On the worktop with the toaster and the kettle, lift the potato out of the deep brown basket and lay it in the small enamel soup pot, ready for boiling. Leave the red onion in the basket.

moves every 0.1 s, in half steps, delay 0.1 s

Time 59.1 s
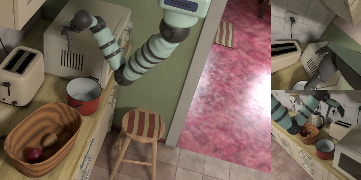C542 R466772618491600503467494594096t515488623i526605624m505606625r484606622l460602603e535775574

hold
R500496486500498503500t500503501i500497501m500496500r500496500l501497501
R499490465499494507500t500507501i499493501m500493500r501493500l501495503
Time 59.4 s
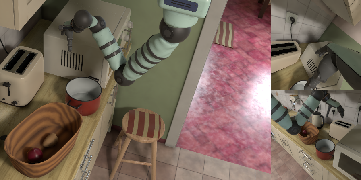C542 R466771618491600503467494594096t515488623i526605624m505606625r484606622l460602603e535775574

R499494439493486510500t500510501i499490501m500490500r501490500l502493503
R497504421490480513500t500506500i499490500m500490500r501490500l501494503
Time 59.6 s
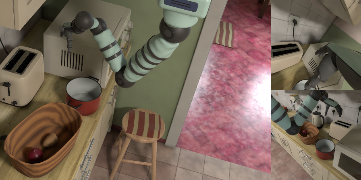C542 R465770613488599501463494593093t515493624i525600626m505601625r484601622l461598605e536776572

R497518412487476516500t500505500i500496500m500495500r500495500l501495502
R496530414484474516500t500501500i500501500m500499500r500497500
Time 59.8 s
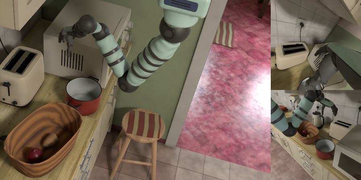C542 R465771603482598496456496590082t515497624i525593626m505595625r485594622l462594607e539778568

R497542421486472514500t500510501i500497500m500498500
R496552425487470516500t500502500i500499500
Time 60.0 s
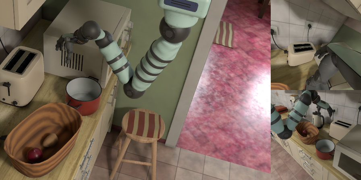C542 R464775593478597488447498585081t515499624i525595626m505595625r485594622l462592608e546781562

R497560429489472517500t500505500m500498500r500499500
R497564432493472518500t500511500i500495500m500496500
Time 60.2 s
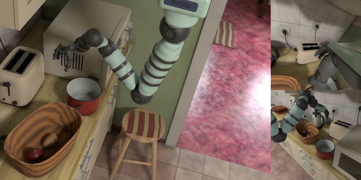C542 R464781585474595481438499578075t515503625i525592626m505593625r485593622l462592608e555783557

R496552445496478516500t500499500i500499500m500499500
R496528467499488510500
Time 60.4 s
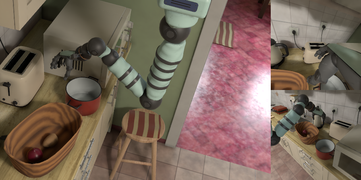C542 R464788577471593476430496571067t515508625i524590626m505591625r485593622l462592608e564785552

R497516486500494506500m500502500
R503518492500498503500
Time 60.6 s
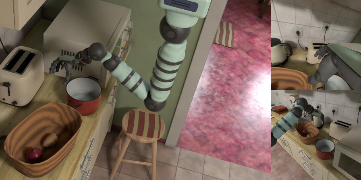C542 R463790575468592475428494569073t515504625i525591626m505591625r485593622l462592608e569785550

R503518492501498501500
R499514490503498503500
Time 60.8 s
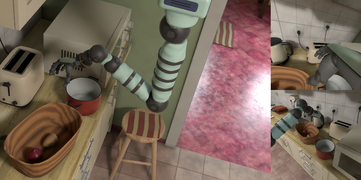C542 R463792574468591474427494568075t515502625i525591626m505592625r485593622l462592608e571785549

R500514489503498503500
R501514487503498503500
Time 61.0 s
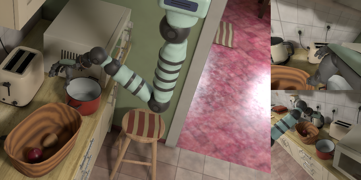C542 R463793572467591474426492567075t515502625i525592626m505592625r485593622l462592608e573785549

R500514489501498504500
R500514489500498503500
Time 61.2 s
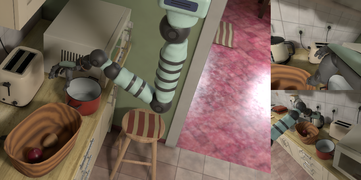C542 R463795571467591475426491566075t515502625i525592626m505592625r485593622l462592608e575785548

R500512492500498503500
R499512490501496504500
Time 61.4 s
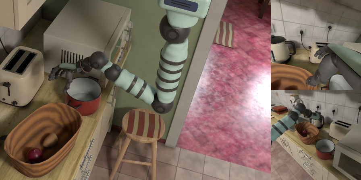C542 R463796570466590475425490566075t515502625i525592626m505592625r485593622l462592608e577785548

R499532473504494504500
R497560452506494506500
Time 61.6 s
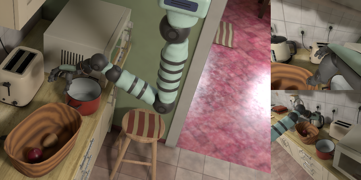C542 R463798569465590475424488564075t515502625i525592626m505592625r485593622l462592608e578785547

R497580441508494506500
R497584441511496503500
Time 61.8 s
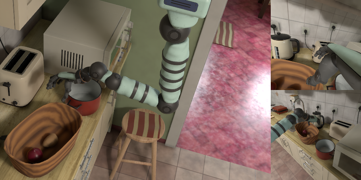C542 R462806562464590476423485562075t515502625i525592626m505592625r485593622l462592608e582784548

R496582442514498497500
R494582443516502490500
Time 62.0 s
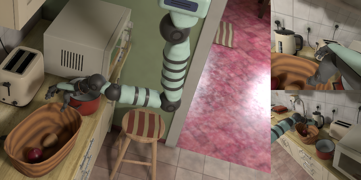C542 R462816556464591480422482560075t515502625i525592626m505592625r485592622l462592608e585784550

R493578448516504487500
R494570452514506486500
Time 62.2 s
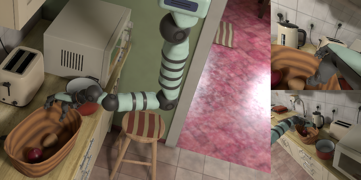C542 R462825550467593486422481560075t515502625i525592626m505592625r485592622l462592608e582784553

R496558459514506486500
R494544466514506486500
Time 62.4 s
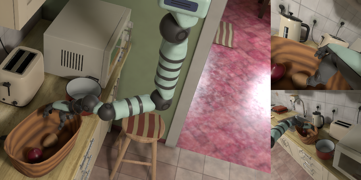C542 R461833545472596492422482560075t515502625i525592626m505592625r485592622l462592608e576785552

R497528477508504489500
R499512490503502494500
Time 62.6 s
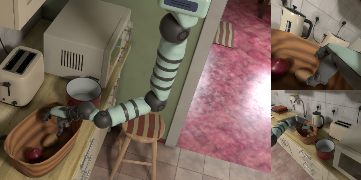C542 R461837542476597497423483561075t515502625i525592626m505592625r485592622l462592608e570785550

hold
hold
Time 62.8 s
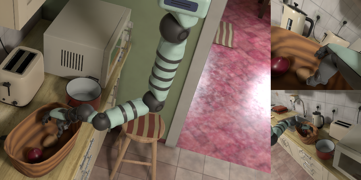C542 R461838541478597498423483561075t515502625i525592626m505592625r485592622l462592608e567785549

R500502500t500498500i500501500m500501500r500501500
R497520500499500493500
R496540501497502483500
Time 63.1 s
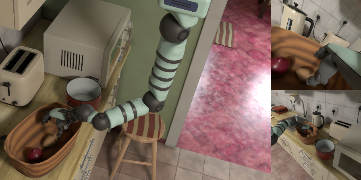C542 R461838541478597498423483561075t515502625i525592626m505593625r485593622l462592608e567785549

R494554500499502482500
R497562500499500484500
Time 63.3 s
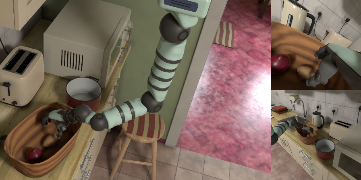C542 R461843541484599497422489562078t515500625i525592626m505593625r485593622l462592608e565785547

R500560500497500489500
R497550500t500501500m500498500r500498500l501497501
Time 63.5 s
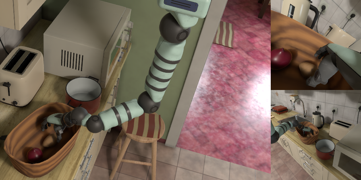C542 R461850541490599497422494562078t515500625i525592626m505593625r485593622l462592608e562785546

R499538499t500504500i500497500m500496500r500497500
R500526500t500505500i500499500m500499500r500497500
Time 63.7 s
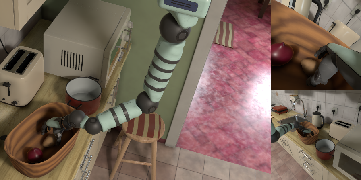C542 R461855541492600496422496562078t515500625i525592626m505593625r485593622l463592608e560784545

R500514500t500500499i500501500m500499500r500499500
Rt500499500i500501500r500499500
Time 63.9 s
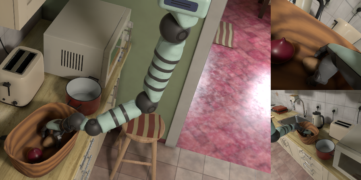C542 R461859541492600496422496562073t515503625i524591626m505591625r485591622l463589608e560784545

Rt500507500i500496500m500497500
Rt500502500i500500499m500499500r500499500l501496501
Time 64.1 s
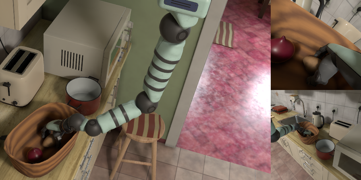C542 R461859541492600496422496562074t515503624i525592626m505591625r485591622l463589609e560784545

Rt500505500i500498500m500496500r500496500l502493501
Rt500504500i500496500m500495500r500495500
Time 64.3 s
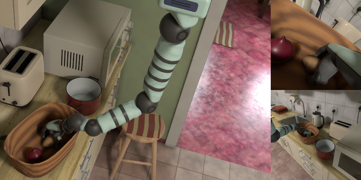C542 R461859541492600496422496562067t515507624i524589626m505589625r485590622l463589609e560784545

Rr500495500l501495500
Rt500504500i500496500m500495500r500495500l501496500
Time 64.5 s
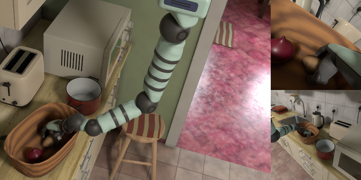C542 R461859541492600496422496562065t515508624i524589626m505587625r486587622l464583610e560784545

Rt500504500i500496500m500495500r500495500l501496500
Rt500504500i500495500m500495500r500495500l501496500
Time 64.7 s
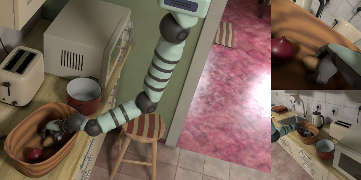C542 R461859541492600496422496562059t515511624i524586626m505584625r486584622l465581609e560784545

Rt500504500m500495500r500495500l501496500
Rt500499500i500495500m500495500r500495500l501496500
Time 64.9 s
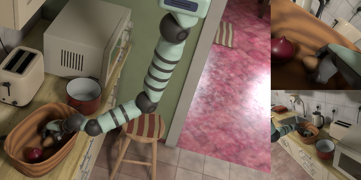C542 R461859541492600496422496562055t515512624i524583626m505581625r486581622l465578610e560784545

Ri500495500m500500499r500495500l501496500
Ri500495500r500495500l501496500
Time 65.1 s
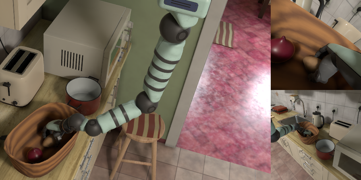C542 R461859541492600496422496562052t515513625i524580626m505579626r486578622l466576610e560784545

Ri500495500m500501500r500495500l501496500
Rt500506500i500498500m500498501r500498500l500501500
